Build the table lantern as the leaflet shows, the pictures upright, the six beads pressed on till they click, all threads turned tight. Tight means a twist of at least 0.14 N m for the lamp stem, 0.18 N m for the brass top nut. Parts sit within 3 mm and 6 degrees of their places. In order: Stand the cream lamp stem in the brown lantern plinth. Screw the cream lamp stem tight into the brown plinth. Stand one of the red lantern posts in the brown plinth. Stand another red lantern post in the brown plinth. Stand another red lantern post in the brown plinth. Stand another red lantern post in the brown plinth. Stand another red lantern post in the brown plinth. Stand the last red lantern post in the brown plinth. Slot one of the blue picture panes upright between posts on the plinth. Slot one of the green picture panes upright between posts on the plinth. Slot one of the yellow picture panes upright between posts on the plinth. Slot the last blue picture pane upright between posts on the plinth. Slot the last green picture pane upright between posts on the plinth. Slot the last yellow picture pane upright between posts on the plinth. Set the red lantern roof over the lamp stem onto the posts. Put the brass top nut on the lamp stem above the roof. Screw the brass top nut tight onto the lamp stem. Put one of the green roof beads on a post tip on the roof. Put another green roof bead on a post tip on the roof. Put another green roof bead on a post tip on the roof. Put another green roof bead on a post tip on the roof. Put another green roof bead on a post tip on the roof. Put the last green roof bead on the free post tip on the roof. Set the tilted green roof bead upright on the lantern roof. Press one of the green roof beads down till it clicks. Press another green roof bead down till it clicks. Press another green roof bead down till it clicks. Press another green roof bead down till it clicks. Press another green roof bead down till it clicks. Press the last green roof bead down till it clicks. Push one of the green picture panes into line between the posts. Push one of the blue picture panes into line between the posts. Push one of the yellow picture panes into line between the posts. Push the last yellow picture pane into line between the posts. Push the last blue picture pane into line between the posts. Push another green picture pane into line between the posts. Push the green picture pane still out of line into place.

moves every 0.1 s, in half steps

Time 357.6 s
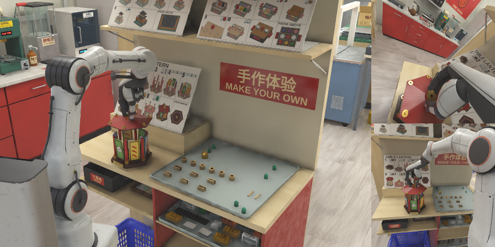C523 R442652635499600499456501590029t521538676i533588678m508590678r485561580l469559573e421576515

R501500496502500500500
R501504496
R501508496502502500500
R499508496
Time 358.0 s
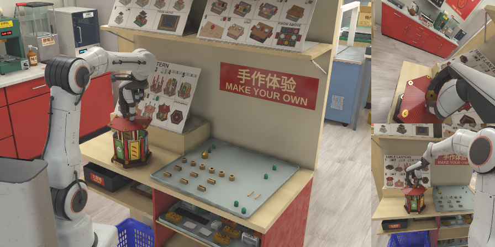C523 R442654635499600500456500590029t521538676i533588678m508590678r485561580l469559573e421576514

R499508496
R500506498
R500508498
R500508498
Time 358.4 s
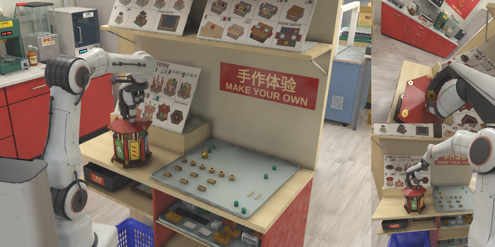C523 R442656635499600500456499590029t521538676i533588678m508590678r485561580l469559573e421576514

R500510498
R500510498
R500508498
R500506498
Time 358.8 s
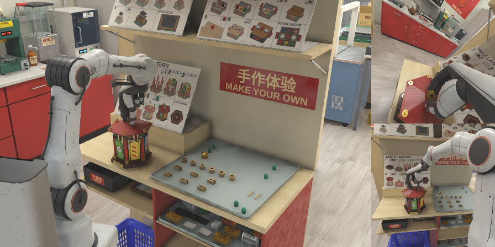C523 R442659635499600500456499590029t521538676i533588678m508590678r485561580l469559573e421576515

R500504498
R498502498
hold
hold
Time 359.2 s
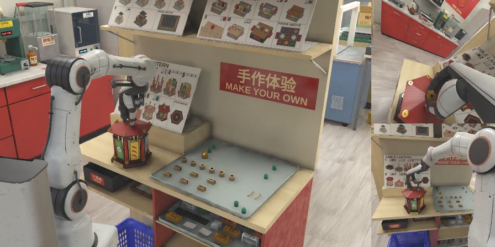C523 R442659635499600500456499590029t521538676i533588678m508590678r485561580l469559573e421576515

R499500496
hold
R501498496
R503498496
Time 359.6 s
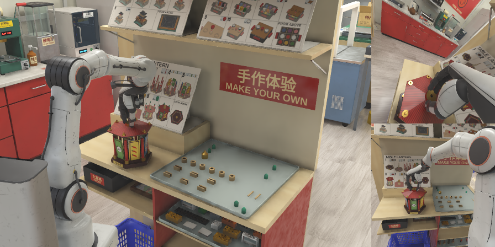C523 R442660635499600500456499590029t521538676i533588678m508590678r485561580l469559573e421576514

R504498499
R502500500
R500500500
R498498500
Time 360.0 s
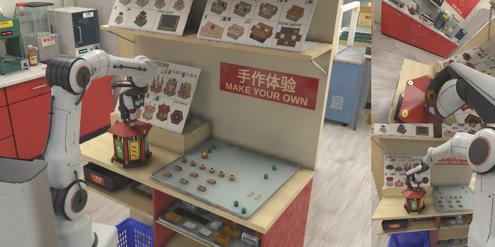C523 R442660635499600500456499590029t521538676i533588678m508590678r485561580l469559573e421576515

R498498500
R498498498
R499498496
R499500496
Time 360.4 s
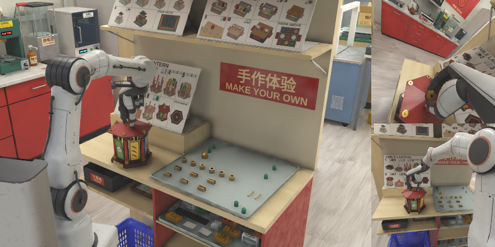C523 R442660635499600500456499590029t521538676i533588678m508590678r485561580l469559573e421576515

R501504496
R502508498
R502510498
R500508498
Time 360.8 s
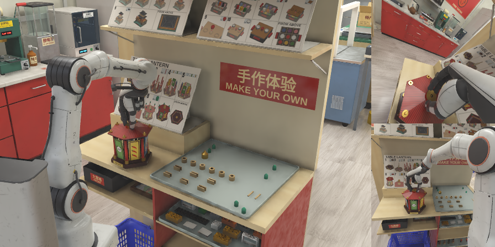C523 R442663635499600500456500590029t521538676i533588678m508590678r485561580l469559573e421576515

R500508498
R500508498
R500508498
R500508498
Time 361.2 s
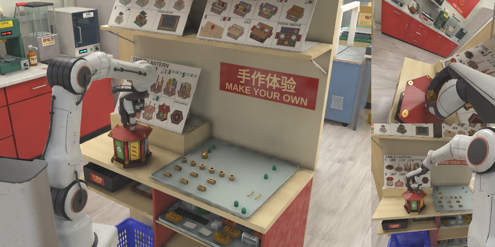C523 R442665635499600500456499590029t521538676i533588678m508590678r485561580l469559573e422576516

R500510498
R498506498
R499504496
Rt502518496m500490496
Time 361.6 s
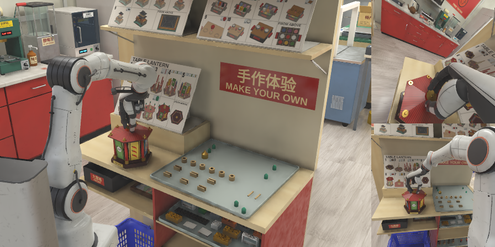C523 R442666635499600501456499590029t521538676i533587678m508590678r485561580l469559573e422576516

hold
R500504498
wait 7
R498504498500500502500
hold
hold
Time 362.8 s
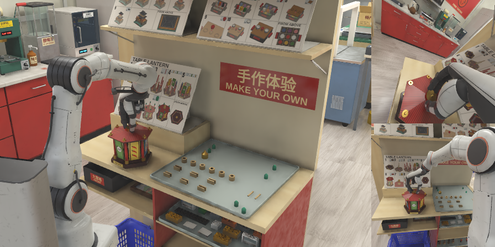C523 R442666635499600500456499590029t521538676i533587678m509590678r485561580l469559573e422576516

hold
hold
R500498498500500500500
hold
hold
hold
R500498498
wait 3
Rt501513497i499495498m500493497
Rt500504499i500498499m500498499r501500500l499500500
Rt500499500i500501500m500501500
Rt500499500i500501500m500501500
Rt500498500i500502500m500502500
Rt500498500i500502500m500502500r499500500l501500500
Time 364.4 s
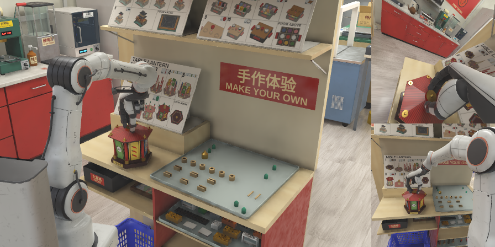C523 R442666635499600500456499590035t521535676i534590678m509592678r486561580l468559572e422576516

Rt500494500i500508500m500508500r499499502l501500502
Rt500495500i500509500r499499505l502496504
Rt500498500i500507500r500499504l502496505
Rt500501500r500498509l502497505
